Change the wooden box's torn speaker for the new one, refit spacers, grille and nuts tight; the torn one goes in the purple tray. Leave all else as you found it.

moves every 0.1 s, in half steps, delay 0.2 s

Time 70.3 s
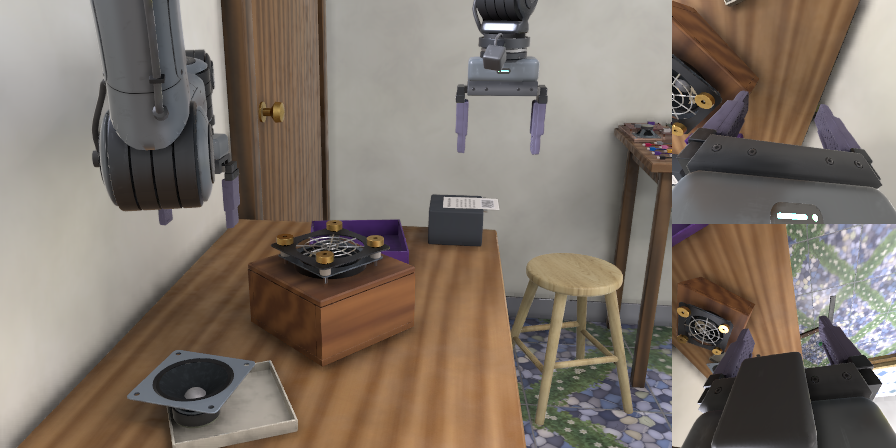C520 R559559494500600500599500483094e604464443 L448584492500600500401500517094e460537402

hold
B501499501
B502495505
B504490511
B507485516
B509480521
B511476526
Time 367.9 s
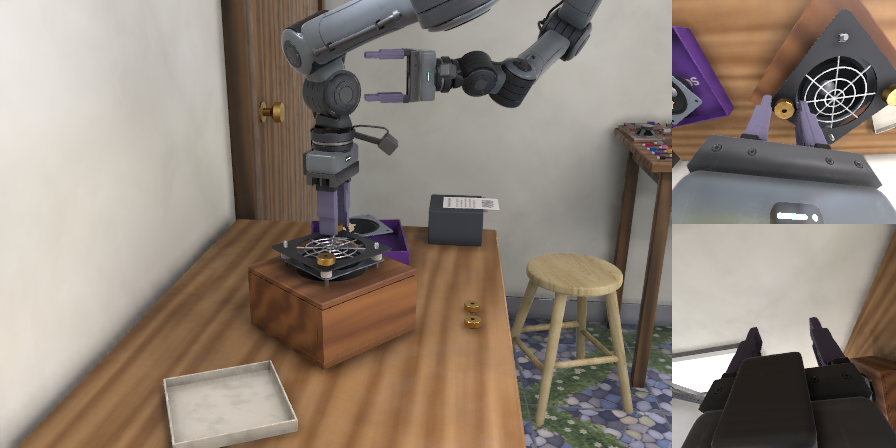C520 R514542583400500493500600500070e629528646 L498593507500600500479500402035e532499447

L498502500500430500500
L500500500500460500500
L502500500500492500500
L500500500500528500500
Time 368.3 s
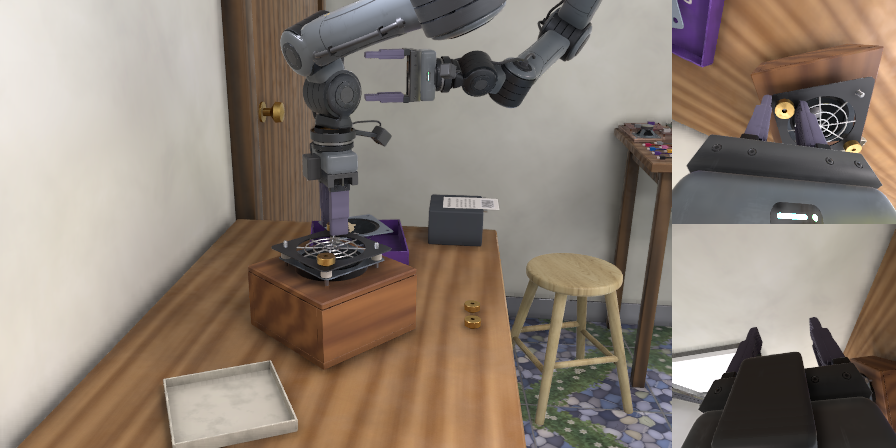C520 R514542584400500493500600500070e629528646 L498593507500600500540500408035e534502447

L500500502500558500500
L500500502500582500500e490480501
L500500502500600500500
L500500500500608500500
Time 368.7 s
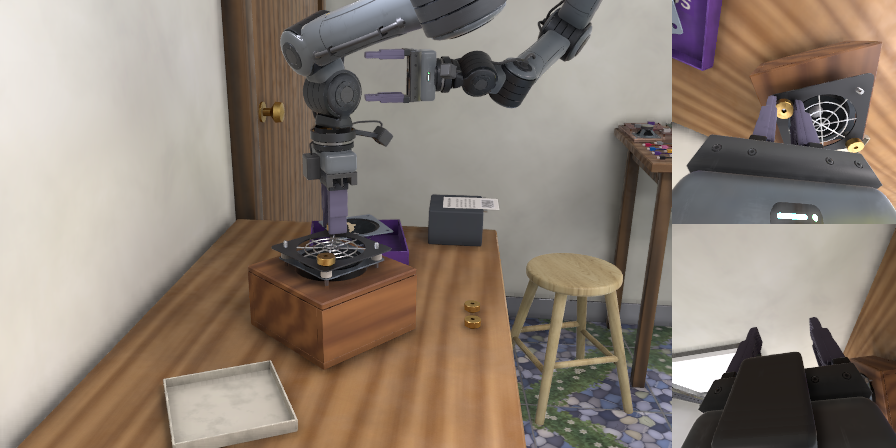C520 R514542583400500493500600500070e629528646 L498593507500600500512500401023e532500447

L500500500500608500500
L500500500500608500500e490476505
L500500500500608500500
L500500500500608500500
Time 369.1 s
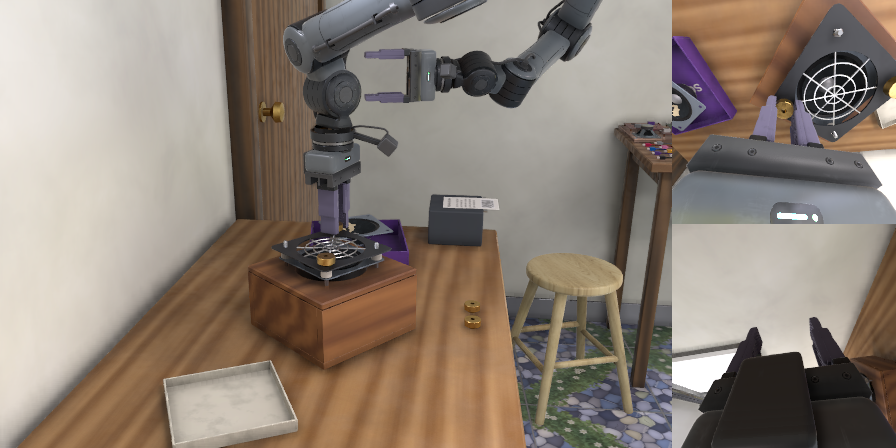C520 R514542583400500493500600500070e629528646 L498593507500600500436500423023e530495448

L500500500500608500500
L500500500500608500500e489474507
L500500500500608500500
L500500500500608500500
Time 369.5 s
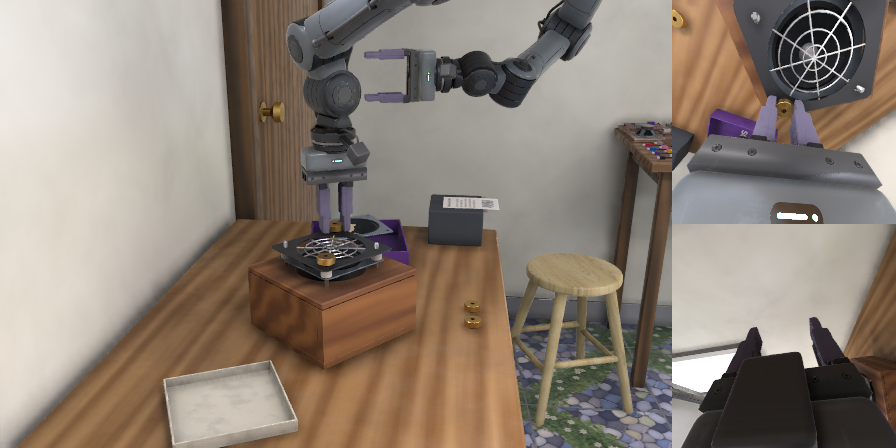C520 R514542583400500493500600500070e629528646 L498593507500600500400500496023e528490449

L500500500500608500500
L500500500500608500500e489474513
L500500500500608500500
L500500500500608500500
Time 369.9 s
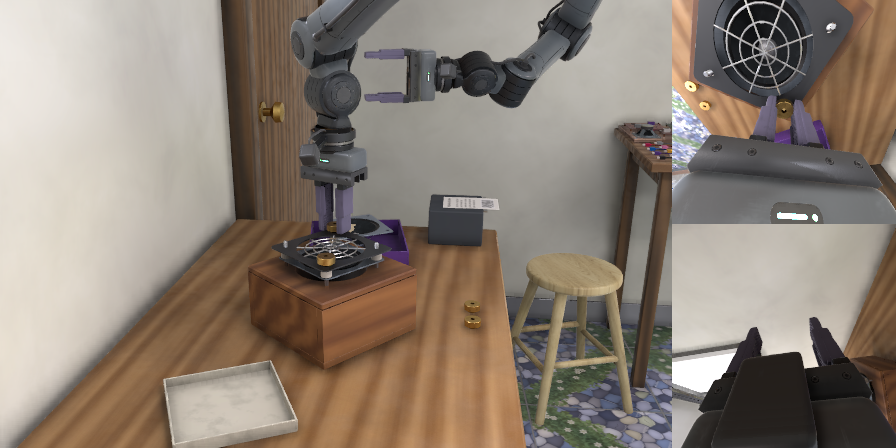C520 R514542583400500493500600500070e629528646 L499593507500600500430500571023e526485451

L500500500500608500500
L500500500500608500500e491472517
L500500500500608500500
L500500500500608500500e495482512
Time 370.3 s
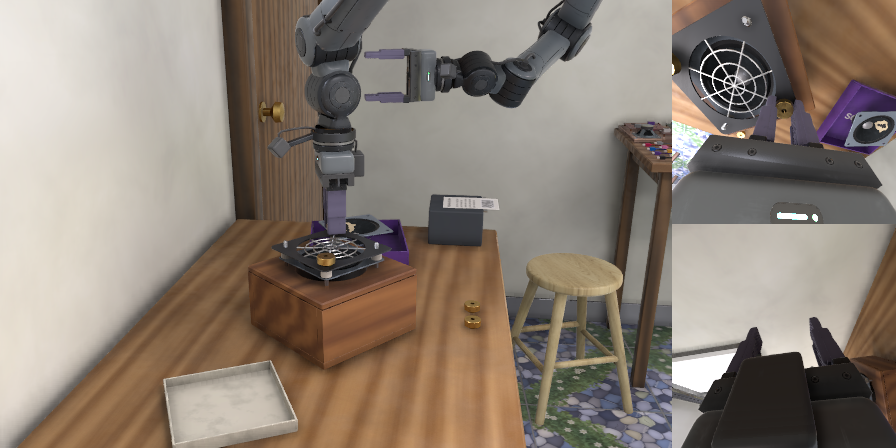C520 R514542583400500493500600500070e629528646 L499593507500600500506500600023e525479454

L500500500500608500500e497488508
L500500500500608500500e500498500
L500500500500608500500e500500500
L500500500500608500500e500500500
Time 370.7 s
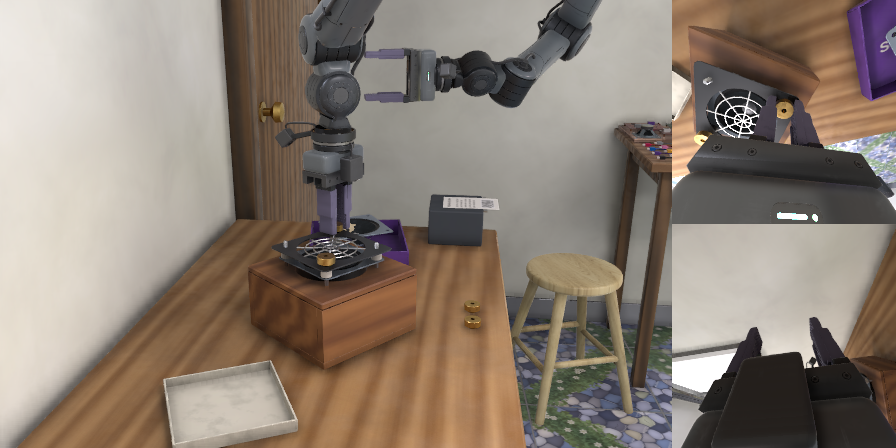C520 R514542584400500493500600500070e629528646 L499593507500600500578500563023e524476455

L500500500500608500500e500504500
L500500500500608500500e500500500
L500500500500608500500e500496500
L500500500500610500500
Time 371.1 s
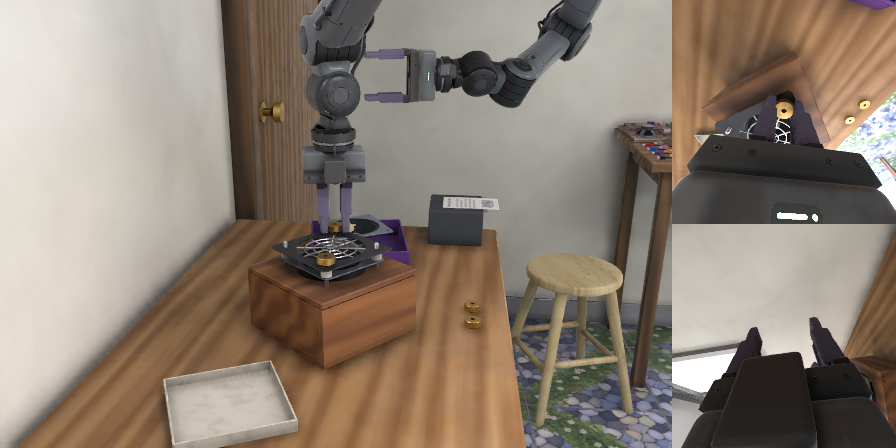C520 R514542583400500493500600500070e629528646 L498593507500600500599500485023e524476455

L500500500500606500512
L500500500500590500500
L500500500500570500500e494470526
L500500500500540500500
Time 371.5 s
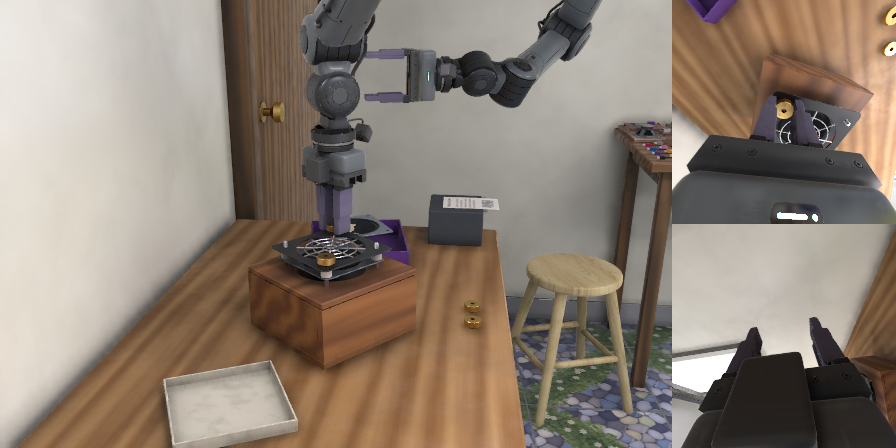C520 R514542583400500493500600500070e629528646 L498593507500600500557500418023e523473458

hold
hold
hold
hold
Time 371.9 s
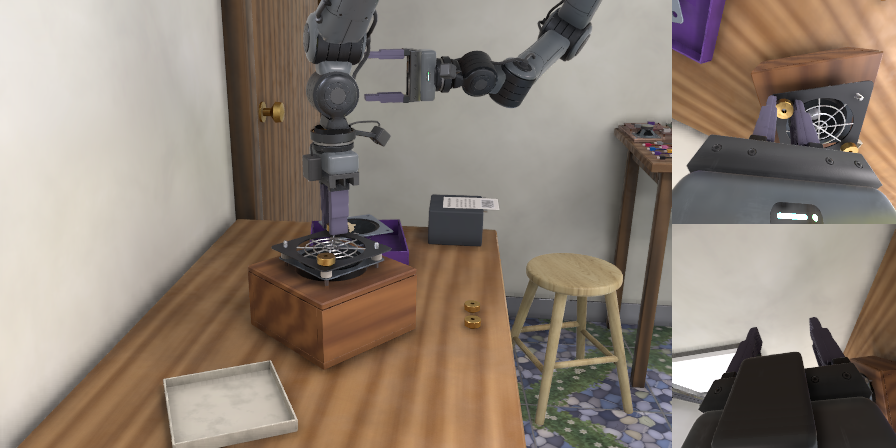C520 R514542583400500493500600500070e629528646 L498593507500600500535500406023e522470461

hold
hold
hold
L500500500500488500500
L500500500500472500500
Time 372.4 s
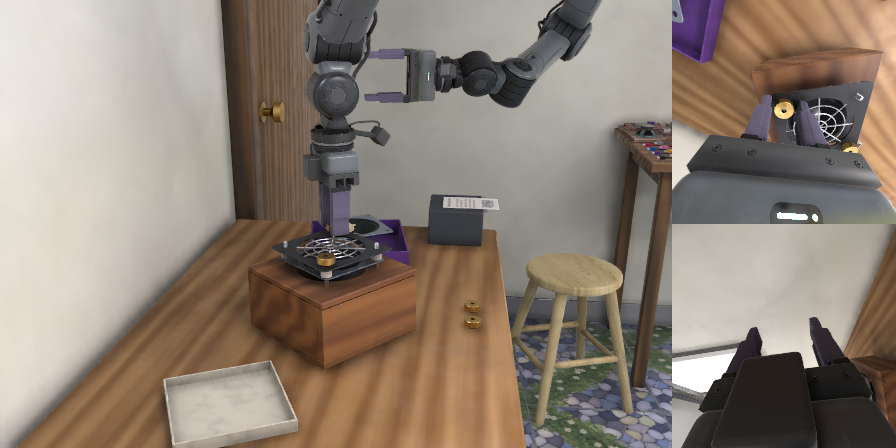C520 R514542583400500493500600500070e629528646 L498593507500600500535500406035e522470461

L500500500500440500500
L500500500500408500500
L500500500500394500500
L500500500500392500500
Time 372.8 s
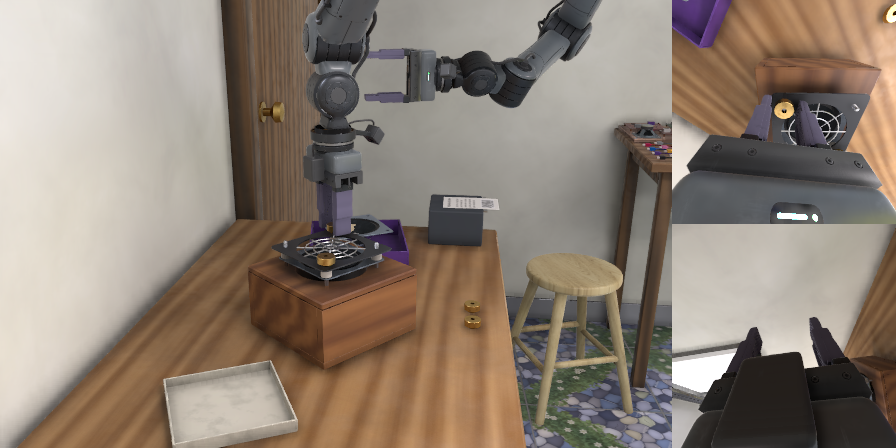C520 R514542584400500493500600500070e629528646 L498593507500600500565500424035e523473458

L500500500500392500500
L500500500500392500500
L500500500500392500500
L500500500500398500465e505520492
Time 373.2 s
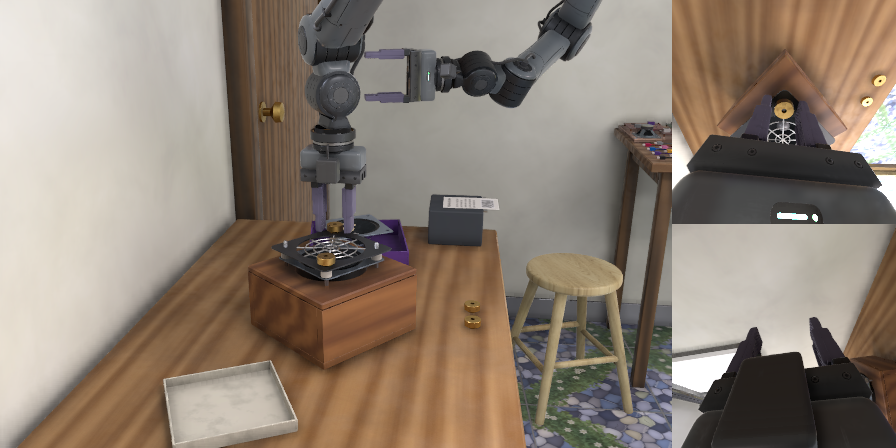C520 R514542583400500493500600500070e629528646 L498593507500600500600500497035e525480453

L500500500500428500500
L500500500500460500500
L500502500500482500500
L500500500500500500500
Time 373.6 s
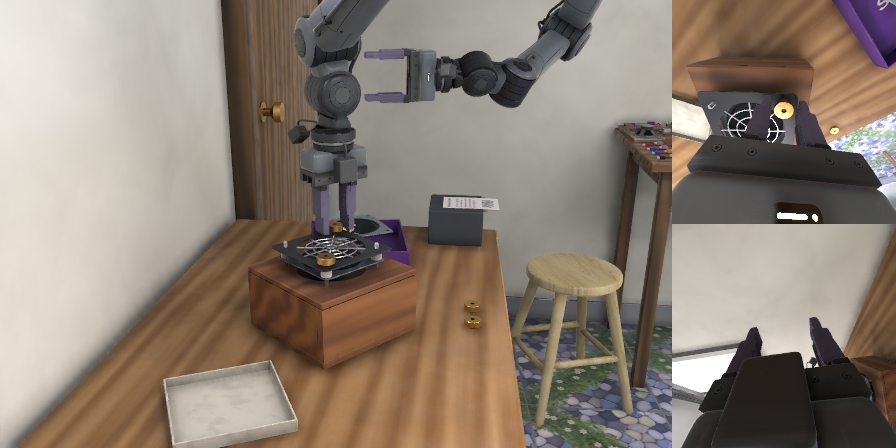C520 R514542583400500493500600500070e629528646 L498593507500600500582500558029e526483452

L500500500500532500500
L500502500500564500500
L500502500500586500500
L500502500500600500500
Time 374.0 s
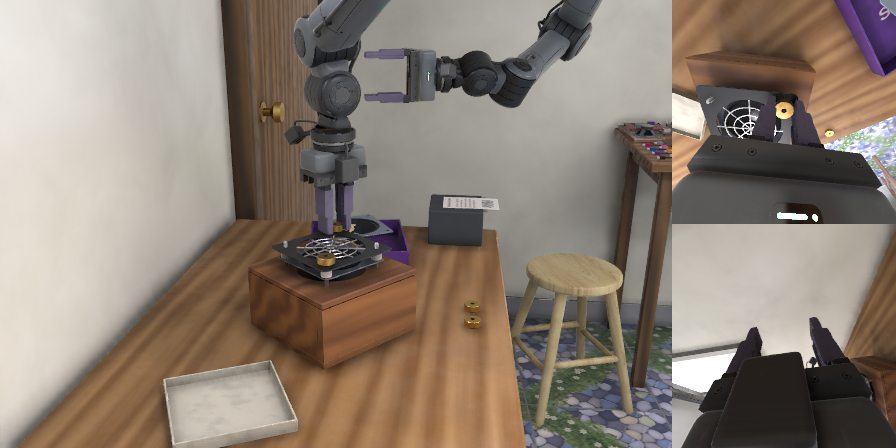C520 R514542583400500493500600500070e629528646 L498593507500600500588500547025e525482452

L500502500500608500500
L500502500500610500500
L500502500500608500500e492468523
L500502500500606500510
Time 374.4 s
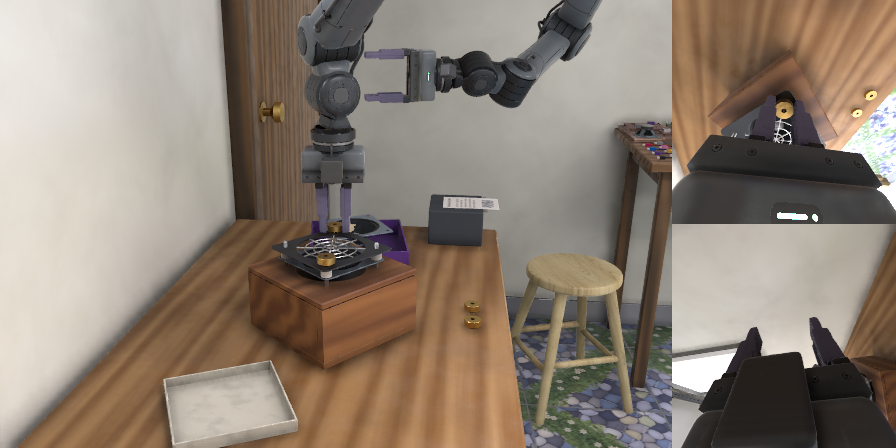C520 R514542583400500493500600500070e629528646 L498593507500600500596500472025e524476455

L500502500500594500500
L500502500500574500500
L500500500500542500500
hold
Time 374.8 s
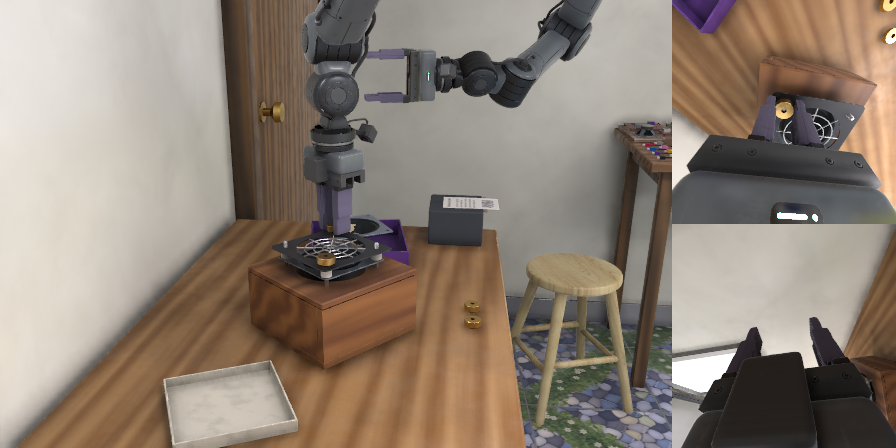C520 R514542584400500493500600500070e629528646 L499593507500600500551500414035e523471460

hold
hold
hold
hold
L500486500
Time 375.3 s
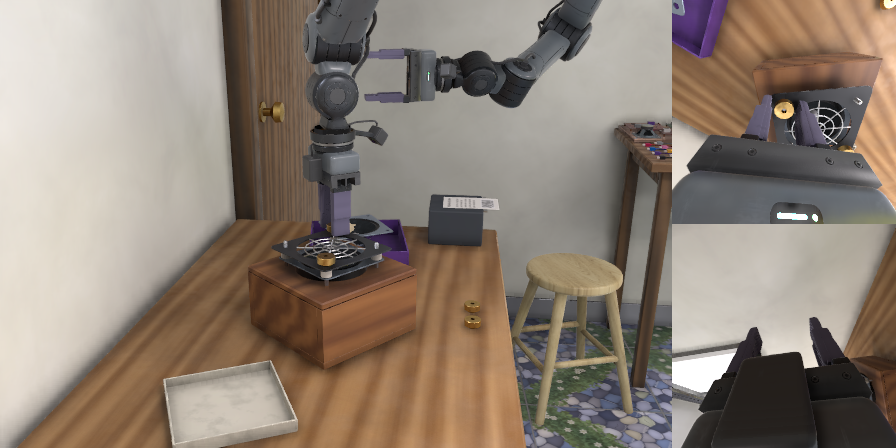C520 R514542583400500493500600500070e629528646 L498593507500600500541500409035e522470460

L504474498500498500500
L529468490500480502500
L560470481500456500500
L574484474500430498500e515516431
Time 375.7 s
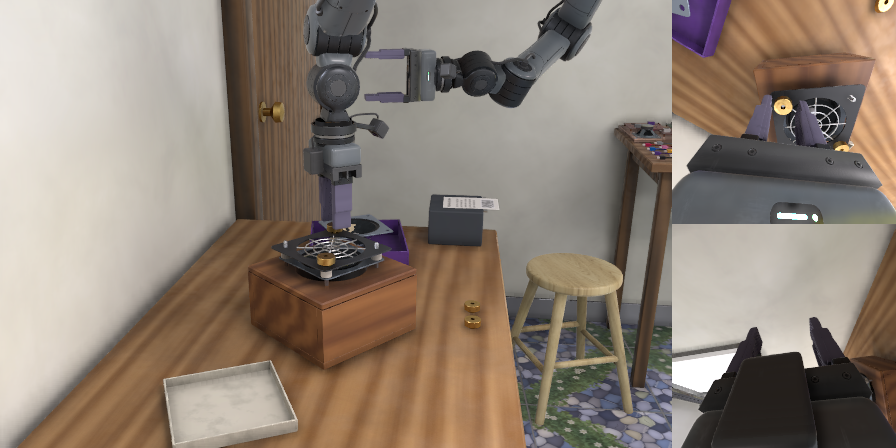C520 R514542584400500493500600500070e629528646 L501588506500600500547500412035e523467457

L574496474500408500500e520534429
L576502474498398500500
L576500476500398500500
L572500477500398500500
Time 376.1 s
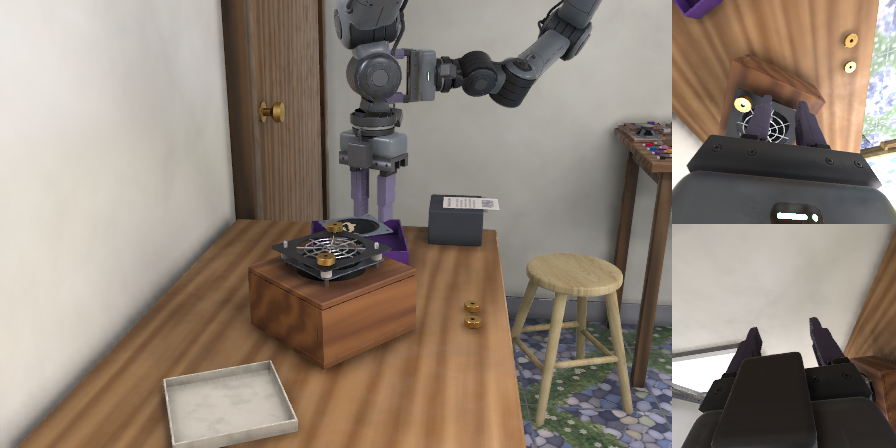C520 R514542583400500493500600500070e629528646 L518586500500600500591500458035e527472442

L572502475500396498500
L574504476500396500500e519520463
L574508476500398500500
L570520477500398498500
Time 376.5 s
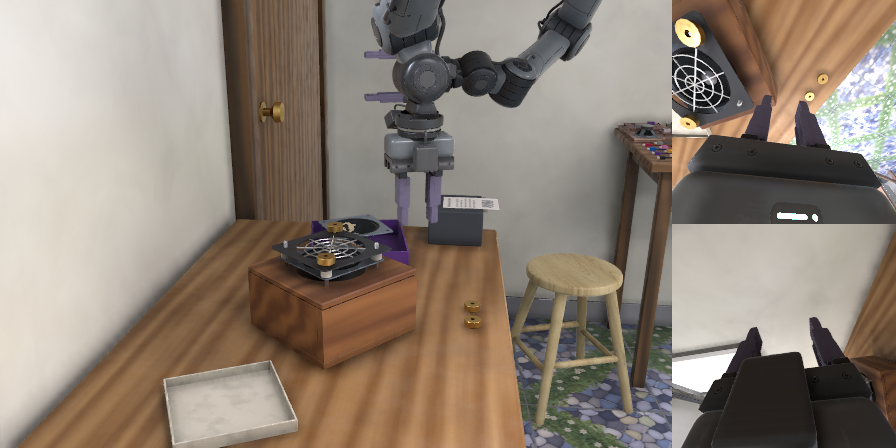C520 R514542583400500493500600500070e628528646 L534586495499600500594500535035e531477433

L564534479500396498500
L551550484500396500500
L539564487498398500500e516550497
L523572494500398500500e516550503
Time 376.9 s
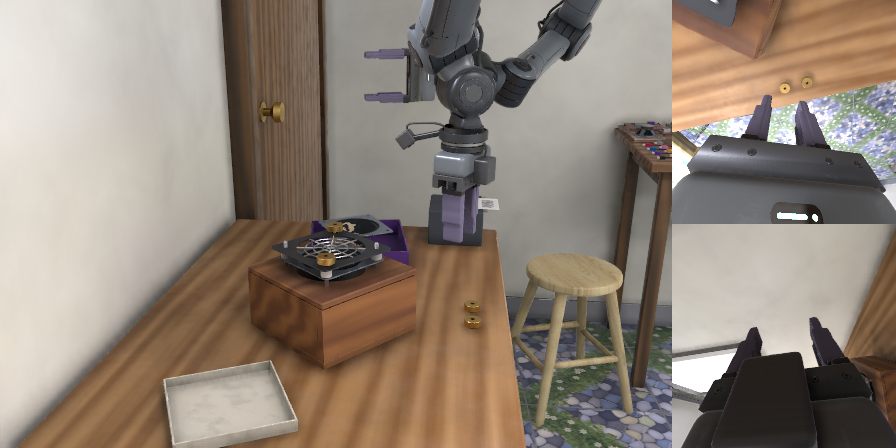C520 R514542583400500493500600500070e629528646 L548594490500600500541500591035e536486427

L510576499500400500500e518552505
L506582498500416500500e517554509
L502584498500436500500
L500566500500464500500
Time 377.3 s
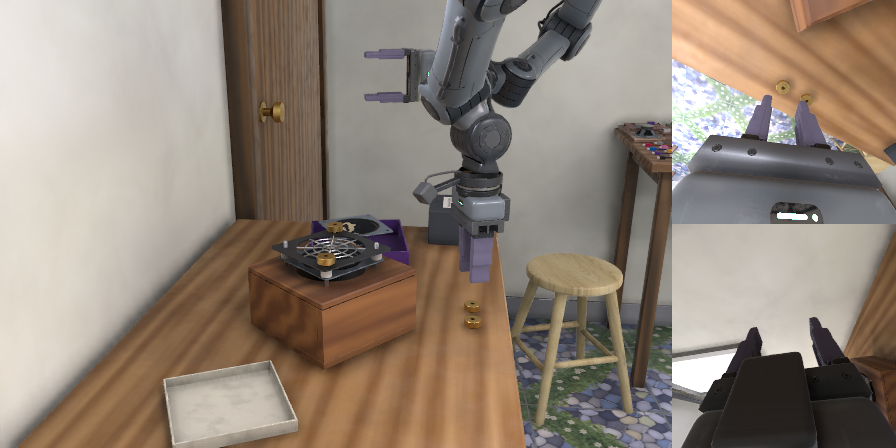C520 R514542583400500493500600500070e629528646 L552611489500600500469500595035e540498429

L498542500
L498520500
L500506500
hold
